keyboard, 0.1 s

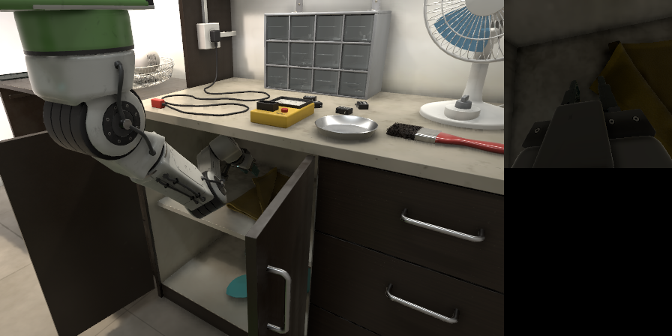R -14 561 1206, 39 71 59, 84 0 -55, 37. Camera 1018, -1 41 91, 100 2 0

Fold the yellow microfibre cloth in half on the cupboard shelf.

> f5
